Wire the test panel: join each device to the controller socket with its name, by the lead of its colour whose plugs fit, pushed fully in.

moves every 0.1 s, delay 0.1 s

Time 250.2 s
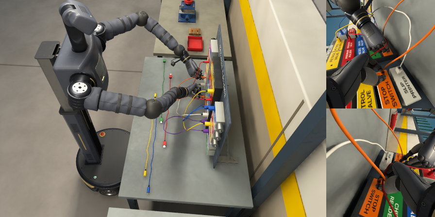C552 R561795511583554487515500599002t513534625i516558627m506545562r490543556l478542551e489727431 L563779539582557496505500600002t515465625i516442626m507455563r490457556l478458551e467714602

R505501500t504524491i504476490 L505500500t502479492i504521491
R506501498t504526490i505475489 L506500501t502477491i504523490
R506501498 L507500500t502476491i500524489
R505501498 L504501499500500500500i494520491
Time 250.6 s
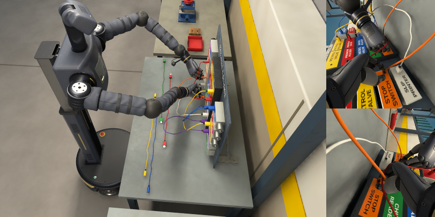C552 R562795511583554487515500599001t514535625i517557627m506545562r490543556l478542551e489727431 L564779539582557496505500600000t512463624i526445626m507455563r490457556l478458551e467714601

Ri505475489 Li499522490
L504500499
hold
hold
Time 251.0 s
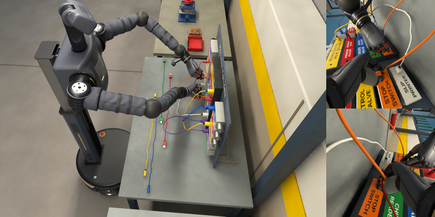C552 R562795511583554488515500599001t514535625i516557626m506545562r490543556l478542551e489727431 L564779539582557496505500600000t509465624i517444626m507455563r490457556l478458551e468714601

hold
hold
hold
R506501496t504528488i505472487 L506500499t508473489i504525488
R507501494500499500500t504530487i506470486 L507500499500502500500t508471488i504527487
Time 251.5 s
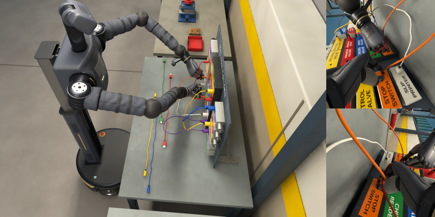C552 R562795511583554488515500599001t514535625i516557626m506545562r490543556l478542551e489727431 L564779539582557496505500600000t509465624i517444626m507455563r490457556l478458551e468714601

R510501492500495499500t504531487 L509499500500506500500
R512502491500492500500i505469485 L512499501500508500500t509471488
R514501492500497504500 L513498499500503503500i504527487
R516499495500504506500 L515498497501497505500
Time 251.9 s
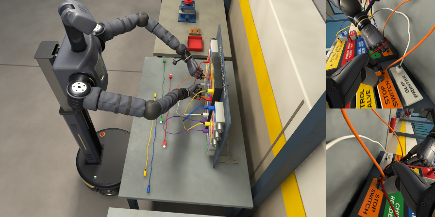C552 R562795510584554494507500600001t514535625i516557627m506545562r490543556l478542551e489728429 L565779539581558490512500599000t510465624i518444626m507455563r490457556l478458551e468715600

R516500497499508501500 L515500496501493501500
R514503497499508494500e498507509 L513503497500492495500
R513505494499503490500e496515501 L508507499499498492500t506479491i504519490
R513505491498497490500e495516493 L507505502499505492500t507479490i504520489
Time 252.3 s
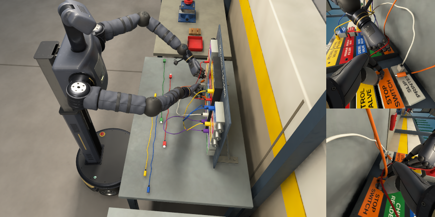C552 R564795511582556489513500599001t515535625i517557627m506545562r490543556l478542551e489726432 L567778538581558496505500600000t511457622i517451624m507455563r490457556l478458551e470713598

R515503491499497497500 L508504501500505498500t503502502i499497502m500501511r500503510l501503509
L509502500t504500502i500499501
Li500502500
R515503492499501499500 L509504500500500501500t503498501i501505499
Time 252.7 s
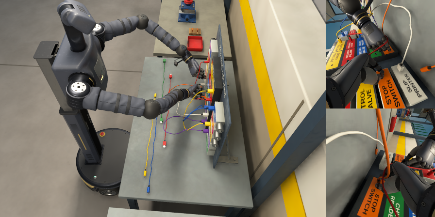C552 R563795511586551492509500600000t515536625i517558627m506545562r490543556l478542551e488728431 L567778538584554492510500600000t512457623i516447626m507457572r490460564l479461558e468718599

L509504500t502497501
Li501506498
R504504499500500501500 L505504499t502496499
Lt503487495i503517494m500500498r500500498l500499498
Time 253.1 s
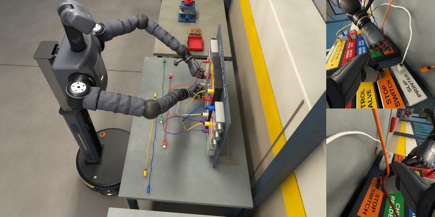C552 R563795511586551492509500600000t515536625i517558627m506545562r490543556l478542551e488728430 L567778539584554491510500600000t514456625i517446626m507456574r490460566l479462560e468718599

Lt504476489i504527487m500500497r500500497l501500497
Lt504472487i503531484m500500497r500500497l501499497
Lt504478490i500523488m500500497r500500497l501499497
R506503498 Lt505484494i501518492m500500497r500500497
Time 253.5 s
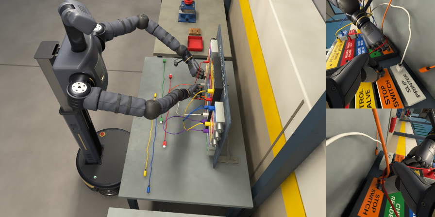C552 R563795511585552493509500600001t514535625i517557627m506545562r490543556l478542551e489728430 L567780539583554492510500600000t511454624i519450625m507456571r490460563l479461557e468718600

L506498498t505490497i501512495m500500497r500500497l500500498
Lt505493498i501509497r500499499l500500499
Lm499500500r500499500
Lm500500501r500500501l500500501
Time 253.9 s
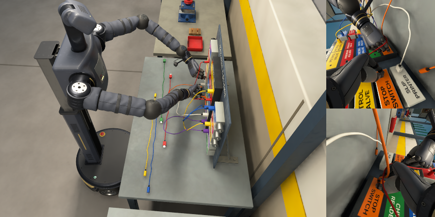C552 R563795511585552493509500600001t514535625i517557627m506545562r490543556l478542551e488728430 L567780538583555492510500600000t511456624i517449626m507456568r490459560l479460555e468718599

Lm500500502r500500502
Ll500500501
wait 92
R502501499t504530487i505470485 L503500501t504492498i501510497
R499500500t503521492i503479491m500500502r500498502l500500501 L501500501t504499499i500503498m500500502r500500501l501500501
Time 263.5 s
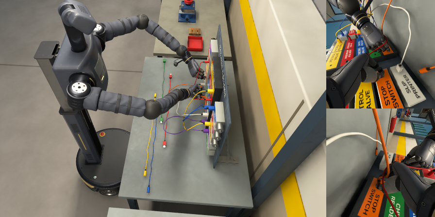C552 R563795511585552493509500600001t514535625i517557627m506545562r490543556l478542551e488728430 L567779538583554492510500600000t512456624i518449626m506456570r490459562l478460556e468718599

R497499500t502505498i500495497m500499504r500496504l501498505 L499500501t504510500i499492500m500500504r500500502l500500502
R495496500t501495499i499506498m500499507r500499506 L498500501t504516500i497484500m500500504r500501503
R491492501t501493500i498506499r500499505l501498506 L494500501r500501503l500500502
R487487501t501494499i499506499 L491499501i499491500
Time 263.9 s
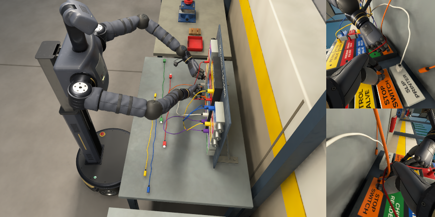C552 R563795510585552492509500600003t514534625i516560626m506544567r490540560l479540555e489727429 L567780539584554492510500600000t514464624i516443626m506456573r490459564l478460557e467718601

R485482501t500497500m500500502r500500502 L489501503500501500500
R484478501500500501500i500501500m500500502r500500502l500500502 L490504507l500501501
R483475501t500501500m500500502r500500502l500500501e504474492 L492510512500503501500t500501500
R481473499500500501500t500501500i500499500m500500502r500500502e503473490 L494514517500504501500
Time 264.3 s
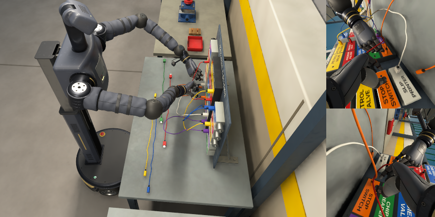C552 R556788511585552493509500600011t515528624i515565625m506544571r490540564l479539559e490721426 L563780540583554491510500599012t515472624i516434626m506456574r490460566l479461559e464718603

R477473498500499502500i500499500m500500502e502474489 L496519521500506501500
R474474495m500500502e501474488 L499522522500507501500
R471477493500500502500 L502524517501509501500
R468481492 L504523510501510501500
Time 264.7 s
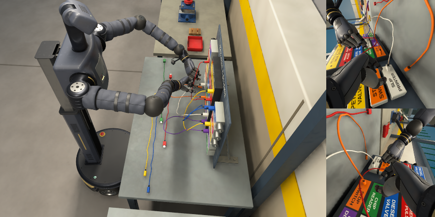C552 R547777510584554494508500600010t515529624i515565625m506543573r490540566l479539560e491709421 L561788548582556484519500598012t515473624i516434626m506456574r490460566l478461560e462723604

R466485492500500501500 L506520502500509501500
R466489490500500501500 L506517497500507501500
R469492490500500502500 L505512494501504501500
R474495492e498494491 L504508495501502501500
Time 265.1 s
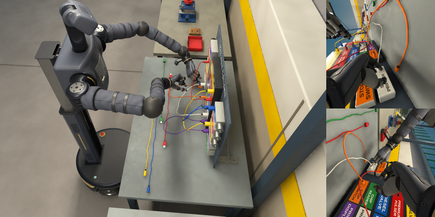C552 R532770506583556494508500600009t515529624i515565625m507543574r490540566l479539560e490704414 L563797550578557474532501595012t515473624i516434626m506456574r490460566l478461560e467730597

R484497495500500501500e499494497 L502504497500501500500
Re500497500 L501501499
hold
hold
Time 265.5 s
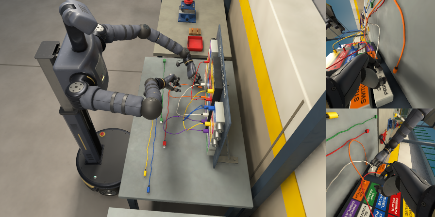C552 R525768504582557494507500600009t515529624i515565625m507543574r490540566l479539560e489702412 L564799548577557472534500594012t515473624i516434626m506456574r490460566l478461560e469731593

R500501500
hold
L500502500
L500507500
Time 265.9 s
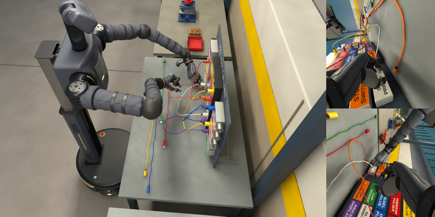C552 R525769504582557494507500600009t515529624i515565625m507543574r490540566l479539560e489702412 L564799548577557472534500594012t515473624i516434626m506456574r490460566l478461560e469731592

L499514500
L499520500501501500500
L499522500
L499520500
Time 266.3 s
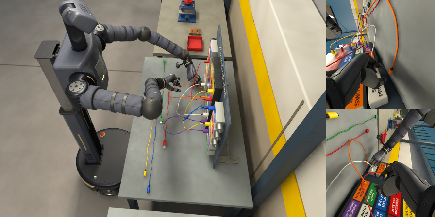C552 R525769504582557494507500600009t515529624i515565625m507543574r490540566l479539560e489702412 L564805549577557472534500594012t515473624i516434626m506456574r490460566l478461560e470734589

L499515500
L500510500
L500506500
hold
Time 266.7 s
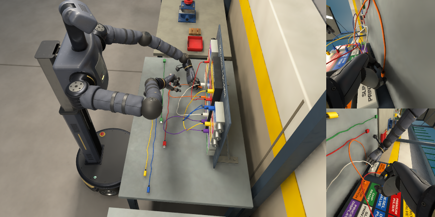C552 R525769504582557494507500600009t515529624i515565625m507543574r490540566l479539560e489702412 L563811548577557472534500594012t515473624i515434626m506456574r490460566l478461560e471739584

hold
hold
Lt500495500i500506500
hold
Lt501495500i501507500
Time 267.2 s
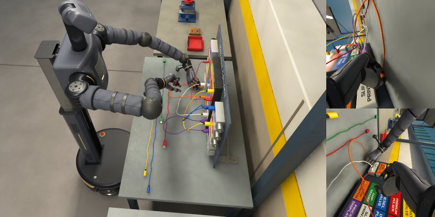C552 R525769504582557494507500600009t515529624i515565625m507543574r490540566l479539560e489702412 L563811548577557472534500594010t514470624i515435626m506456574r490460566l478461560e471740584

Lt500496500i501508499
Lt500496500i501509499
Lt500496500i501509499
Lt501500500i501505499
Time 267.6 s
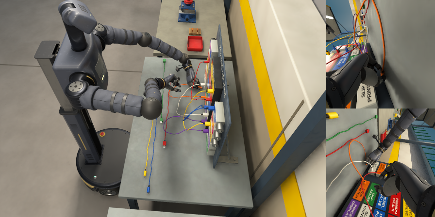C552 R525769504582557494507500600009t515529624i515565625m507543574r490540566l479539560e489702412 L563811548577557472535500594003t515466625i515439627m506456574r490460566l478461560e471740583

Lt501494498i502510497m500500499r500500499l501500499
Lt502488495i503515494m500500497r500500497l501500497
Lt501484494i503518493
L499501502m500500497r500500497l501500497
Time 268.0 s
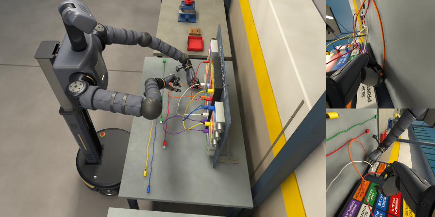C552 R525769504582557494507500600009t515529624i515565625m507543574r490540566l479539560e489702412 L563811548577557472535500594001t515465624i516441626m506456572r491460564l479461558e471740583

L498499502i503518493m500500497r500500497l501499497
L496493502m500500497
L495485502500499500500t502488496i503515494m500500497r499500497l500500498
L493476502500498500500t501493498i502510497m500500497r499500497l500500498
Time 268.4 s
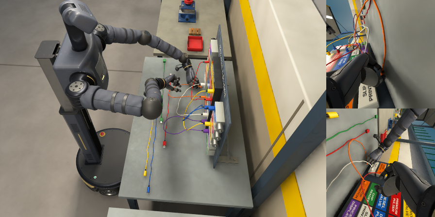C552 R525769504582557494507500600009t515529624i515565625m507543574r490540566l479539560e489702412 L562809549577557472534499594001t515465624i516442626m506456569r491460561l480460554e470738586

L492469501500496500500i501508498m500500497
L493462499500493500500m500500497r500499499l500499499
L494458497499491500500r500498499
L496459493499490500500t501493498
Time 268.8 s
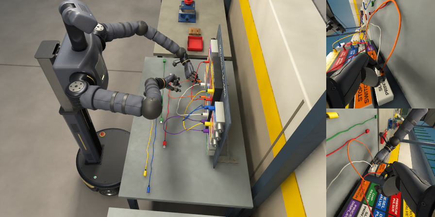C552 R525769504582557494507500600009t515529624i515565625m507543574r490540566l479539560e489702412 L560796549579557479526499596002t515466624i516441626m507456565r490460558l479460552e465729599

L499462488500490500500
L502470483500491500500
L503479480499492500500
L503488482499494500500
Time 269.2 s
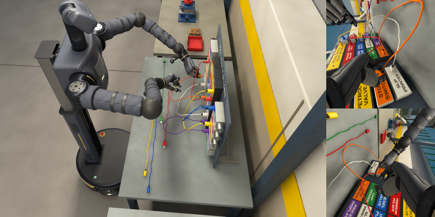C552 R525769504582557494507500600009t515529624i515565625m507543574r490540566l479539560e489702412 L560781544581557490512500599002t515466624i516441626m507456564r490459558l479460552e462718605

L502494486500497500500
L501498491
L500499494500500500500
hold
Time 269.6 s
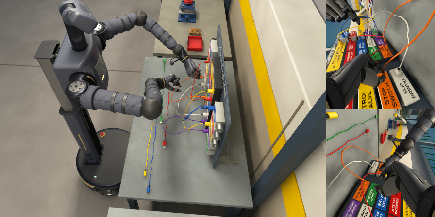C552 R525769504582557494507500600009t515529624i515565625m507543574r490540566l479539560e489702412 L561779539582557493508500600002t515466624i516442626m507456564r490459558l479460552e464714604

hold
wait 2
L503500500500499500500t501492498i502510497r500499499l500499500
L506501499l500499499
L506500498500499501500
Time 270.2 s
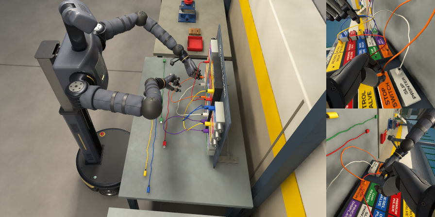C552 R525769504582557494507500600009t515529624i515565625m507543574r490540566l479539560e489702412 L561779539582557494507500600002t515466624i516442626m507456564r490458557l478459552e465714603

L504499498
L503499501
L502500503
L501500500
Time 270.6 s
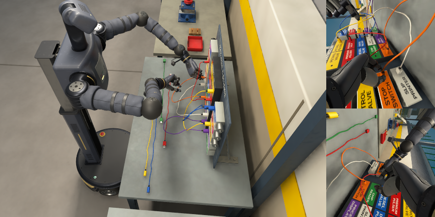C552 R525769504582557494507500600009t515529624i515565625m507543574r490540566l479539560e489702412 L563779539581558494507500600002t515466624i516442626m507456564r490458557l478459551e466714602

L501500498
L502501499
L502501502
L502500501t500490497i501511496m500499499
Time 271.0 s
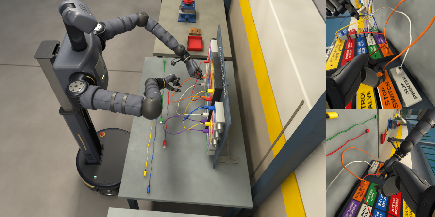C552 R525769504582557494507500600009t515529624i515565625m507543574r490540566l479539560e489702412 L563779538581558494507500600002t515466624i516442626m507456564r490458557l478459551e467714601

L503500499t501488497i502513496r499499499
L504500499t501487496i502514495
L505500500t501485495i502516494m500500499
L506499500t501483494i502518493
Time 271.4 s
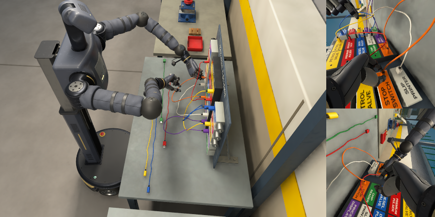C552 R525768504582557494507500600009t515529624i515565625m507543574r490540566l479539560e489702412 L564779538581558494507500600002t515466624i516443626m507455563r490457556l478458551e467714601

L507499501t501481494i503519492
hold
L506499501t501481494
hold
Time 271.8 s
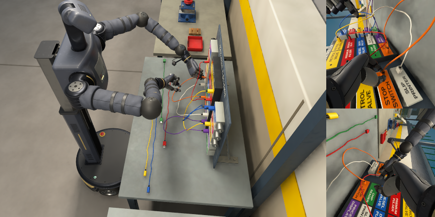C552 R525768504582557494507500600009t515529624i515565625m507543574r490540566l479539560e489702412 L564779538581558494507501600002t515466624i516444626m507455563r489457556l478458551e467715601

hold
L506498501501500499500t502472489i505526488
L507498501501501499500t503469486i506530485
L509498502500505499500t503468486i506530484
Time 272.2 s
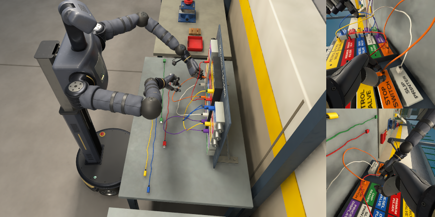C552 R525768504582557494507500600009t515529624i515565625m507543574r490540566l479539560e489702412 L565779539581558494508500600002t516466625i516444626m507455563r489457556l478458551e468714601

L510498503500508500500
L511497502500504504500
L513496499501497506500
L512498497500492500500
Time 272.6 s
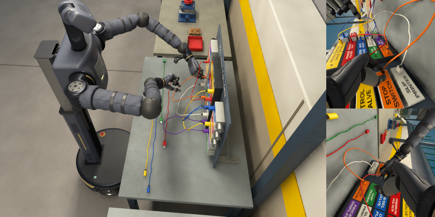C552 R525768504582557494507500600009t515529624i515565625m507543574r490540566l479539560e489702412 L565778539578561488514501599001t517466624i517444626m507455563r489457556l478458551e469714599

L512500497500492493500
L511503501500498491500
L512503503500504491500
L513501504500504497500
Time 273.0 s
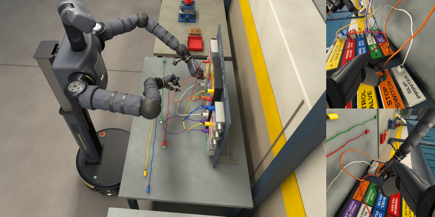C552 R524768504582557494507500600009t515529624i515565625m507543574r490540566l479539560e489702412 L566778538583556492510500600001t519466624i517444626m507455563r489457556l478458551e468715600

L511498503500501503500
L511498502501499504500
hold
hold
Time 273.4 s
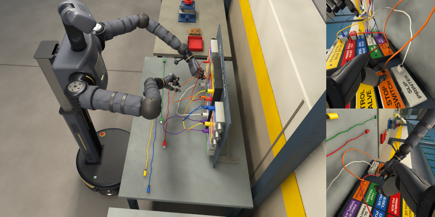C552 R525768504582557494507500600009t515529624i515565625m507543574r490540566l479539560e489702412 L566778538581558490513500599001t519466624i517444625m507455563r489457556l478458551e469716599

L505499501t500469486
L499499500t499477491i504522490m500500502r500501502l500500501
L494499500t497492497i500506497m500501504r500501504l501502503
L488498501t497503500i499494500m500503508r501503507l501502507
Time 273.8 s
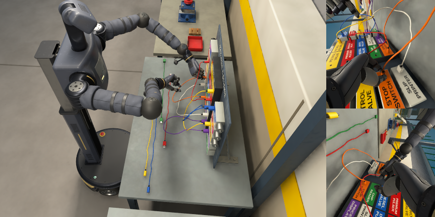C552 R525769504582557494507500600009t515529624i515565625m507543574r490540566l479539560e489702412 L566778538581558491512500599002t518466625i516443626m507455564r490458557l478459552e469715599

L480498502t497505500i499493500m500501508r500502507
L474498505t499505500i499493500
L478499507i500496500m499499503r500500502l500500502
L485501507t500501500i500499500m499500502r500500502
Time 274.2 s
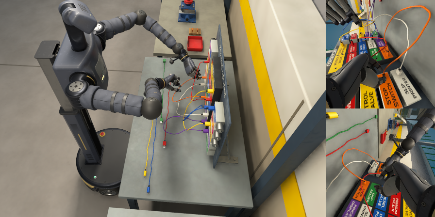C552 R525768504582557494507500600009t515529624i515565625m507543574r490540566l479539560e489702412 L558778540581558491512500599010t515471624i515436625m507456572r490460565l479461558e464713605

L493501504
Lm500500501
hold
hold
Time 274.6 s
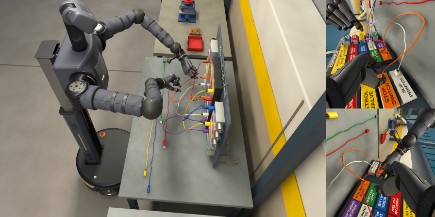C552 R525769504582557494507500600009t515529624i515565625m507543574r490540566l479539560e489702412 L555778541581558491512500599010t515471624i515435625m506456574r490460566l478461559e461713608

L500500500
hold
L499500500
L498500501
L498500501
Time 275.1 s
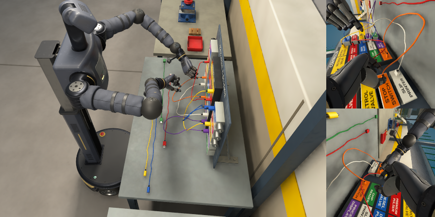C552 R525769504582557494507500600009t515529624i515565625m507543574r490540566l479539560e489702412 L555778541581558491512500599010t515471624i515435625m506456574r490460566l478461559e461713607

L498500500
L498500500
hold
hold
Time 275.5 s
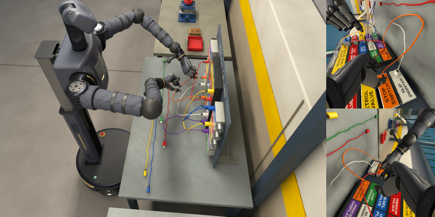C552 R525769504582557494507500600009t515529624i515565625m507543574r490540566l479539560e489702412 L554778542581558491512500599010t515471624i515435625m506456574r490460566l478461559e460713608

L499500500
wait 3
R499501499500502500500t500495500i500504500 L497500503500498500500t501504500i500496500
R498503498500504500500 L493500506500495500500
R495505498500508500500 L488501510500491500500t500503500
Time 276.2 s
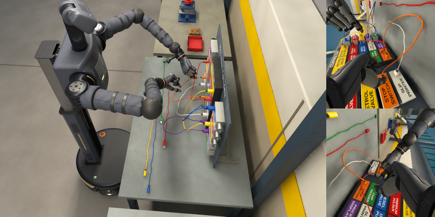C552 R525769504582557493509500600011t515528624i515566625m507543574r490540566l479539560e489703412 L553778542581558491511500599012t515472624i515435625m506456574r490460566l478461559e459713609

R493506497500511500500 L484502514500488500500
R492508496500514500500 L479504518500485500500
R492509494500516500500 L476505521500482500500
R492510493500517500500e502516518 L476506524500481500500
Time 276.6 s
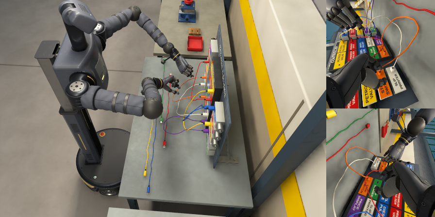C552 R523771502580557481523500597016t515525624i515569625m506544574r490540566l479539560e490707416 L547779548581558505494500600016t515475624i515432625m506456575r490460566l478461559e453711613

R491511494500517499500e502516521 L477507526500481500500e475508513
R491511494500517499500e501517521 L477509529500481500500e475510512
R490512493500518500500e499519519 L477511531500481500500e479507510
R490512492500518500500e498520518 L479510531500481500500
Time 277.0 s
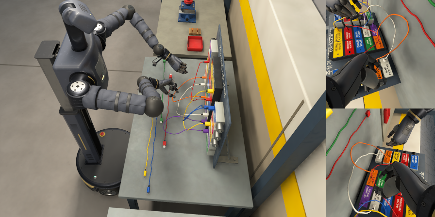C552 R519776498573557462547500588016t515525624i515569625m506544574r490540566l479539560e491714424 L536782560577558528466500594016t515475624i515432625m506456575r490460566l478461559e443713619

R489513491500517500500e497520517 L479510531500481500500
R489514490499517500500e496521516 L480510531500481500500
R489514491499517500500e495521516 L480510531500481500500
R489513492500517500500e495519514 L482510531501481500500
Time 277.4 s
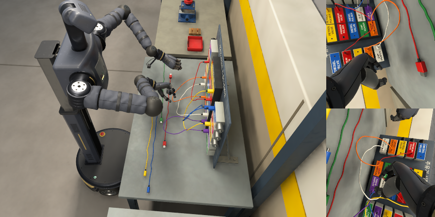C552 R514782494560557444568500573016t515525624i515569625m506544574r490540566l479539560e489723431 L527787575566558548441500581016t515475624i515432625m506456575r490460566l478461559e436714622

R489514490500517500500 L482510531501482500500
R489514489500517500500 L483509530500482500500
R489514490500517500500e493518512 L484508530500481500500
R489514491500517500500e497504517 L484509530501480500500
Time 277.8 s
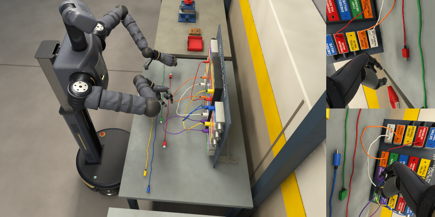C552 R509788489544557431584500554016t515525624i515569625m506544574r490540566l479539560e487732436 L518791589551558564422500562016t515475624i515432625m506456575r490460566l478461559e432716623

R490514491500517500500e503485525 L484509530501481500500
R492512491500517500500e504477529 L485508529500481500500
R493510492500517500500e502481525 L486509528500481500500
R493509492500517500500e499489522 L488508524500481500500
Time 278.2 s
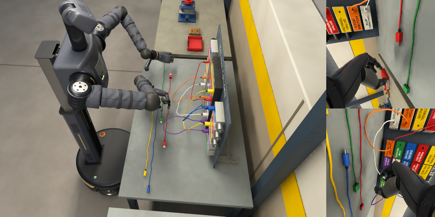C552 R504794485526557422595500531016t515525624i515569625m506544574r490540566l479539560e487728446 L511794602531558576407500538016t515475624i515432625m506456575r490460566l478461559e431717623

R494509493500517500500e498494518 L490507521500481501500
R495508494500516500500e497497514 L492505518500483501500
R495506495500513500500e498498509 L493505514501486500500
R496505496500509500500e498500506 L495503510501490500500
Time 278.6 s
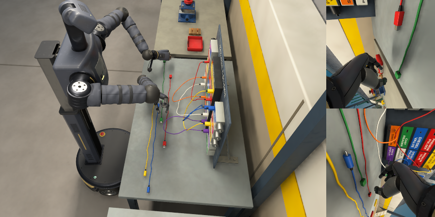C552 R500797482506557418600499507016t515525624i515569625m506544574r490540566l479539560e486725453 L505798612509558581401500511016t515475624i515432625m506456575r490460566l478461559e433719622

R498503497500505501500e499501503 L497502506500494500500
R499501499500503501500 L499500503500497500500
L499500501
R500500500
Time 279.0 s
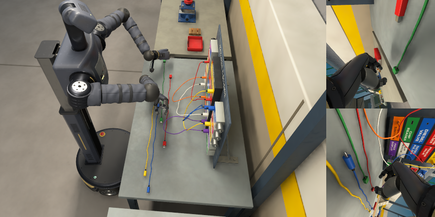C552 R499799480498557418600500498016t515525624i515569625m506544574r490540566l479539560e486725455 L503799615501558582400500501016t515475624i515432625m506456575r490460566l478461559e434720621

L500500500500500500500
hold
hold
R500505499 L500505499
R500510499e497511500 L500510499
